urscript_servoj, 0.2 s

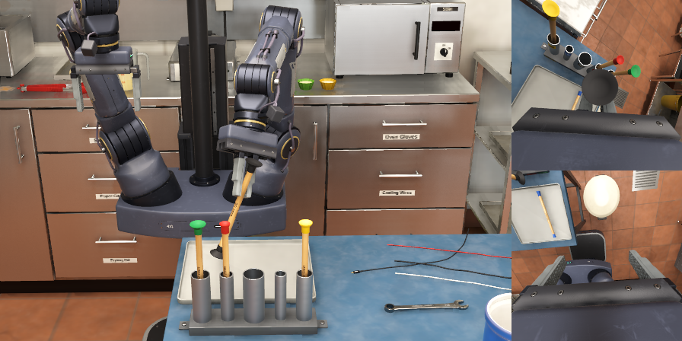R joints -28 18 0 59 -19 112 23, 418 -154 376, 0 0 -100, 0 -100 0, 110. L joints -42 25 -34 80 -5 49 38, 593 130 256, 54 -12 -83, 36 -86 36, 11. Torso joints 472. Base. Camera 1844 174 847, -92 -1 -40, -1 100 -1
servoj([-0.4969, 0.3078, 0.0042, 1.0291, -0.3325, 1.9580, 0.3979]) # right
rq_move(0) # right
servoj([-0.7370, 0.4397, -0.5989, 1.3955, -0.0868, 0.8516, 0.6697]) # left
rq_move(230) # left
set_torso([0.472])
set_base([0.000, 0.000, 0.0000])

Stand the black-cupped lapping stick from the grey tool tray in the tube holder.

servoj([-0.6607, 0.5115, -0.5360, 1.2019, -0.1582, 1.0022, 0.3570]) # left
rq_move(254) # left
set_base([0.000, 0.000, -0.0004])
